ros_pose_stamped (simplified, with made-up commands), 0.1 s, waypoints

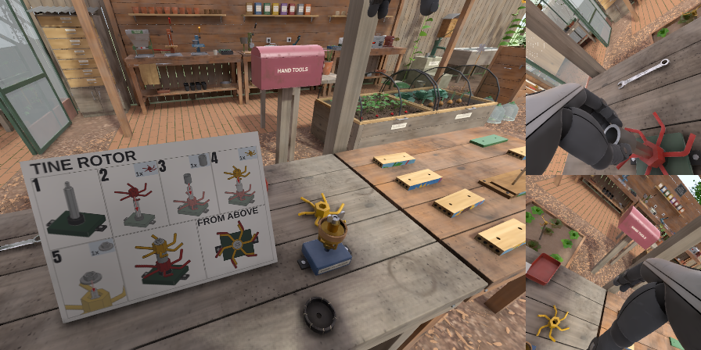R 529 -204 477, 0 0 -100, 100 0 0, 96, tips 15 -12 123, 21 106 124, 4 106 125. L 301 520 166, 0 2 -100, -70 -71 -1, 24, tips 15 -27 124, 21 -65 125, 4 -66 125. Base. Head -4 35. Camera 180 -5 460, 82 -5 -57, -6 -100 0
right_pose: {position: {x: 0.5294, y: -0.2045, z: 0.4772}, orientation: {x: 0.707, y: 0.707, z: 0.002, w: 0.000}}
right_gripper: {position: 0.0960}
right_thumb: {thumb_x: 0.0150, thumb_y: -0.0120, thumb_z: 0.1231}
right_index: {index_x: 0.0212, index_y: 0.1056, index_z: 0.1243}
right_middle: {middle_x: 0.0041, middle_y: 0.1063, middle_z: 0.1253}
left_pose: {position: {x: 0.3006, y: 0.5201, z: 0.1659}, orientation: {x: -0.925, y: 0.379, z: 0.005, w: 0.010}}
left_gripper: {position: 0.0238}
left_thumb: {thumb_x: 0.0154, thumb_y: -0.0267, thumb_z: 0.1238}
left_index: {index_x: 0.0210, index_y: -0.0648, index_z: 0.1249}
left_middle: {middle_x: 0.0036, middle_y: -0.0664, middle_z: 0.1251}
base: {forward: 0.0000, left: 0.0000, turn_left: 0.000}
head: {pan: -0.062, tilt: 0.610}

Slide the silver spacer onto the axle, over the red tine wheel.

right_pose: {position: {x: 0.5286, y: -0.2046, z: 0.4779}, orientation: {x: 0.707, y: 0.707, z: 0.000, w: 0.000}}
left_pose: {position: {x: 0.3009, y: 0.5202, z: 0.1098}, orientation: {x: -0.925, y: 0.380, z: 0.001, w: 0.002}}
left_gripper: {position: 0.0087}
left_thumb: {thumb_x: 0.0164, thumb_y: -0.0387, thumb_z: 0.1207}
left_index: {index_x: 0.0204, index_y: -0.0576, index_z: 0.1228}
left_middle: {middle_x: 0.0041, middle_y: -0.0607, middle_z: 0.1230}
base: {forward: 0.0001, left: -0.0002, turn_left: 0.000}
